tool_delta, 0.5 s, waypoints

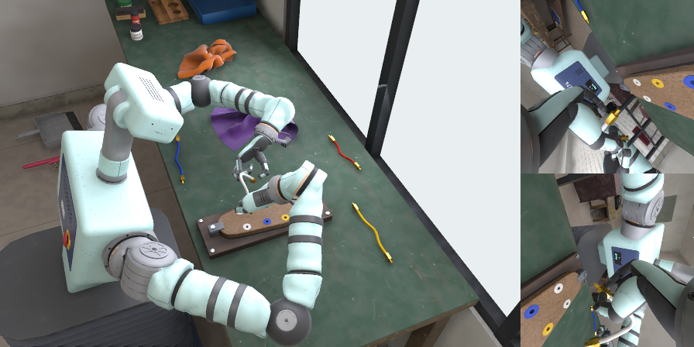R -29 930 745, -23 79 57, -93 0 -37, 2, tips 17 28 90, 15 48 92, 5 38 53. L -21 941 834, 11 28 -95, 97 -24 5, 19, tips 14 -18 91, 14 -61 92, 5 -37 63. Base. Camera 1084, 0 74 67, 100 0 0

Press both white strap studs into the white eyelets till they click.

R500500500500500500498t498511495i503489493m500500500 L500500505500500500491t500495500i501509500m500500500 B500500500
